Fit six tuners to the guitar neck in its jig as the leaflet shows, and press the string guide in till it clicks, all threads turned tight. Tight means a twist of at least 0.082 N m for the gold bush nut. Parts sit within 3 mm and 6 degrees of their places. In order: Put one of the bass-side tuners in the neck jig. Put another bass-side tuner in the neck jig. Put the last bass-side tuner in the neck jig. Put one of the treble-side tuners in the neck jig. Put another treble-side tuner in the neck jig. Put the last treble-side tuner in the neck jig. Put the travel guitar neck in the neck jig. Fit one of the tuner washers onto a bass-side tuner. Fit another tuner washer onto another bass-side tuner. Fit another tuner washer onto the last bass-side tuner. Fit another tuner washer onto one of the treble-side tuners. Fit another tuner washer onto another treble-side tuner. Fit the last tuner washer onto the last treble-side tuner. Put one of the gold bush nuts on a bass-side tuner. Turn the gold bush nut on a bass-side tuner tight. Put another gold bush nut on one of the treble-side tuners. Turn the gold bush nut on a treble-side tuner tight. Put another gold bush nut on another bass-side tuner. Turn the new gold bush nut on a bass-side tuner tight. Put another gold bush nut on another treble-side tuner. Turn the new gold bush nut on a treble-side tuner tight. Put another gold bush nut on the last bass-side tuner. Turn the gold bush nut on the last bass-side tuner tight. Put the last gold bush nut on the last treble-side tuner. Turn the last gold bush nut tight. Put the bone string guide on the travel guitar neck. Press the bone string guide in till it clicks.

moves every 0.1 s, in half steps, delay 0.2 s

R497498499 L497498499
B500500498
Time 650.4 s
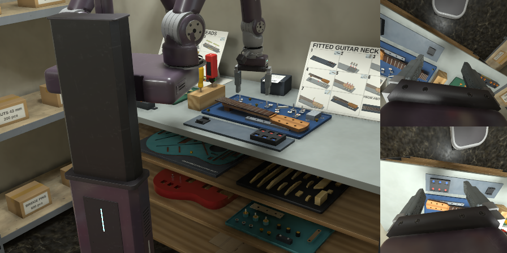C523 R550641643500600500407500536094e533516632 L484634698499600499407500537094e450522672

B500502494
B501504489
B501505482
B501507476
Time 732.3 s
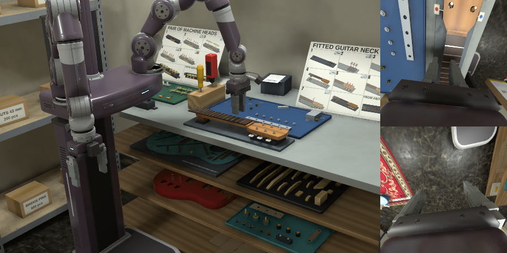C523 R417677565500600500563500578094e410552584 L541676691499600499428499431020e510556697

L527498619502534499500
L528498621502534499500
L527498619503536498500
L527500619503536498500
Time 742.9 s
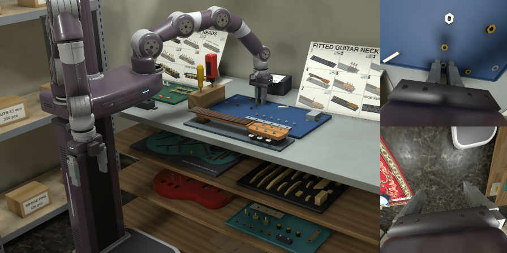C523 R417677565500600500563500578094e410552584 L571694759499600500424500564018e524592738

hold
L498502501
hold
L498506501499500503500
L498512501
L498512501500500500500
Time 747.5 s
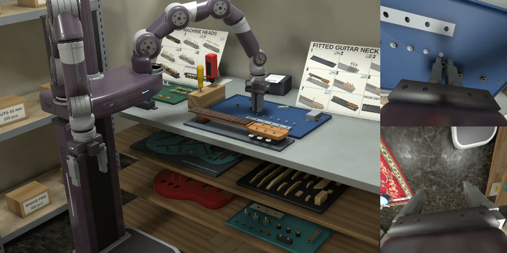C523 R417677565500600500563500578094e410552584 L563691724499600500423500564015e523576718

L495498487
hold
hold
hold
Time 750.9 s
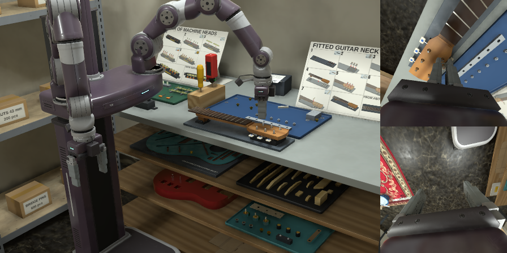C523 R417677565500600500563500578094e410552584 L560677668499600500525500597014e516568684

L498498501
hold
L498500501
L500510500498500501500
L500518500497500499500
L498518501
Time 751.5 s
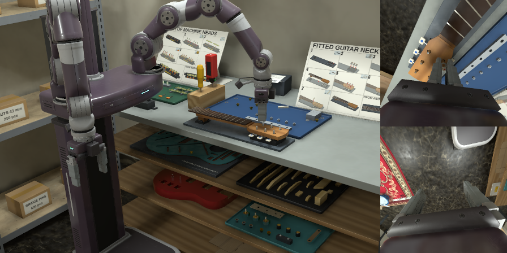C523 R417677565500600500563500578094e410552584 L560678668499600500524500597014e517569684

L498512501
L498510501
L498510501
L500506500
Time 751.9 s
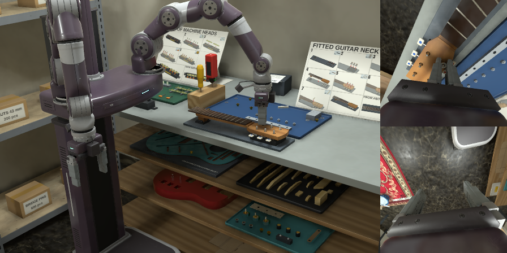C523 R417677565500600500563500578094e410552584 L560682668500600499524501597014e518571684

hold
hold
hold
L498498501500500500510
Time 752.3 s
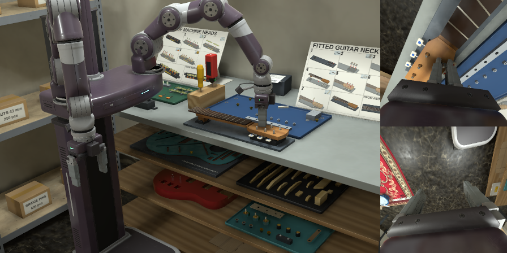C523 R417677565500600500563500578094e410552584 L560683668500600499524501597014e518572684

L498498501500500500507
hold
hold
L498490501
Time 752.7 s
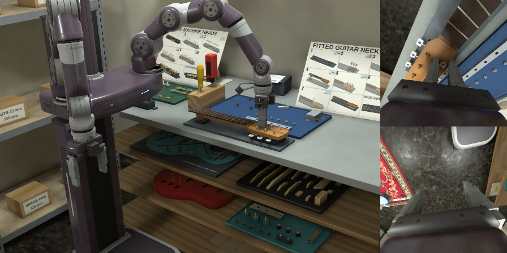C523 R417677565500600500563500578094e410552584 L560683668500600499524501597021e518572684

L498472501
L498462501
L499464503
L497478502
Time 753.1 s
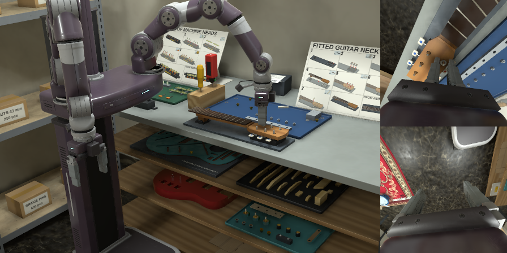C523 R417677565500600500563500578094e410552584 L560678668500600499524501597021e517568684

L498490501
hold
hold
hold
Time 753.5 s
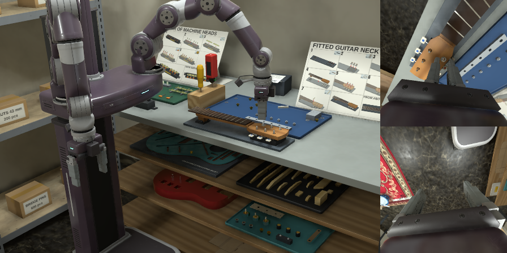C523 R417677565500600500563500578094e410552584 L560676668500600499524501597021e516567685

L498476501500500500497
L498456501500500500497
L498454501
L497466502
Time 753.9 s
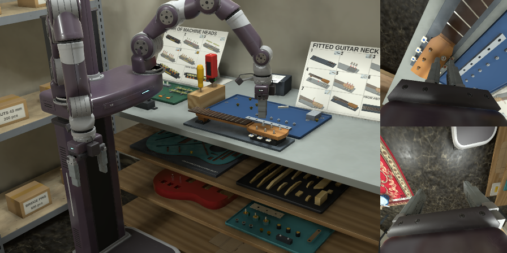C523 R417677565500600500563500578094e410552584 L560671668500600499524501597018e514564685

L499480503
hold
hold
hold
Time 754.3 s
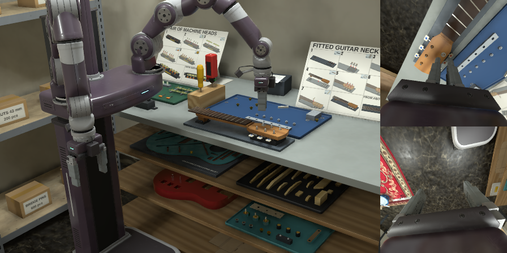C523 R417677565500600500563500578094e410552584 L560667668500600499524501597018e513561686

B501500500
B509504500
B522510500
B535516499
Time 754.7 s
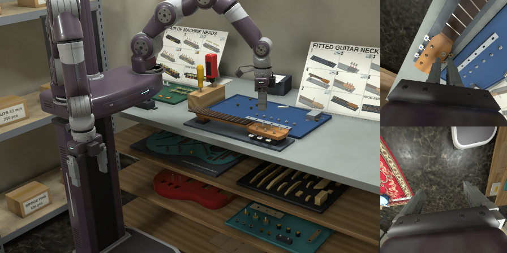C523 R417677565500600500563500578094e412552584 L561666668500600499524501597018e514561685

B542518499
B541518500
B532514500
B517507500
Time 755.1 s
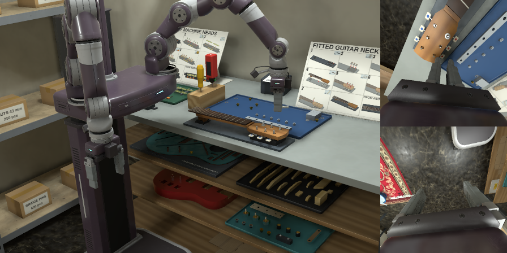C523 R436677560500600500563500578094e429552579 L580667662499600499525501597018e531561680

hold
hold
hold
L505504497
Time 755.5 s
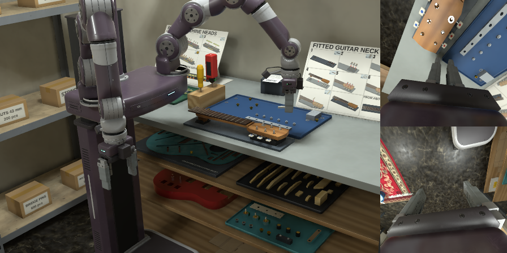C523 R439677559500600499563500578094e433552578 L582666662500600499525501597018e535561679

hold
hold
hold
hold
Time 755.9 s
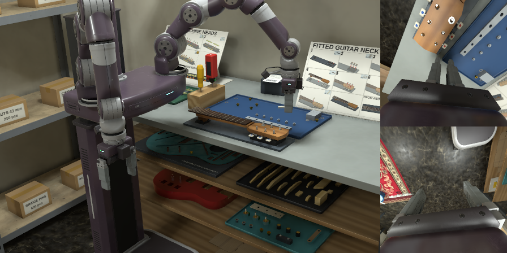C523 R440677558500600500563500578094e433552578 L584667661499600499525501597018e536561679

hold
L514500524500482500500
L533502548500462500500
L547504572500444500500
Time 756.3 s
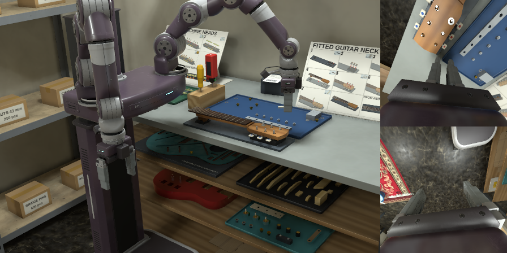C523 R439677558500600500563500578094e433552578 L584667663500600499520501598018e536562680

L557504587500432500500
L559510595500428500500
L560520592502428499500
L555538584502434499500
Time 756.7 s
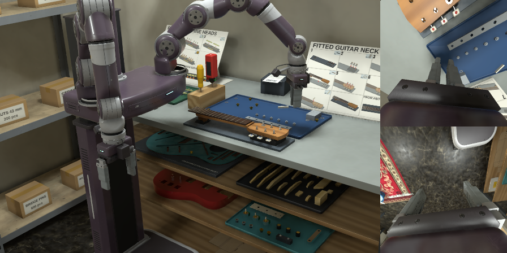C523 R440677559500600500563500578094e433552578 L596668680499600499473501596018e543567690

L547552572502442499500
L538560559502454499500
L529556545501464497500
L518544531501474497500
